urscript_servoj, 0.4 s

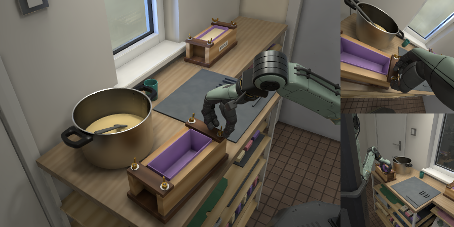R joints 5 -1 122 -34 -102 52, 483 -138 137, 0 0 -100, 34 -94 0, 33, tips 19 30 149, 31 82 150, 8 83 150, -13 49 80. Torso joints 682. Base. Camera 757 498 703, -17 -78 -60, -97 24 -4
servoj([0.0832, -0.0112, 2.1345, -0.5934, -1.7766, 0.9088])
rq_move(181)
set_thumb([0.019, 0.030, 0.149])
set_index([0.031, 0.082, 0.150])
set_middle([0.008, 0.083, 0.150])
set_ring([-0.013, 0.049, 0.080])
set_torso([0.682])
set_base([0.000, 0.000, 0.0000])

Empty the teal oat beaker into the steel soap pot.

servoj([0.2171, 0.0158, 2.2125, -0.5191, -1.7611, 0.9054])
rq_move(127)
set_thumb([0.019, 0.016, 0.149])
set_index([0.031, 0.097, 0.150])
set_middle([0.008, 0.096, 0.150])
set_base([0.000, 0.000, -0.0004])
